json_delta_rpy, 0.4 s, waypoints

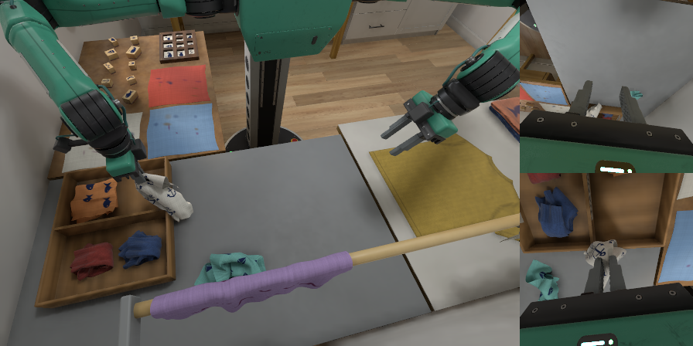R 456 -487 192, 0 0 -100, -99 -11 0, 10. L 536 141 251, -5 -47 -88, 100 -8 -1, 43. Base. Camera 826 -283 719, -50 15 -85, 24 97 3

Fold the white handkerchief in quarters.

{"right": {"position": {"x": -11.8, "y": -51.6, "z": -9.7}, "rotation": {"roll": 0.0, "pitch": 0.0, "yaw": -6.2}, "grip": 0.05}, "left": {"position": {"x": -0.2, "y": -0.1, "z": 0.0}, "rotation": {"roll": -0.1, "pitch": 0.0, "yaw": 0.0}}}
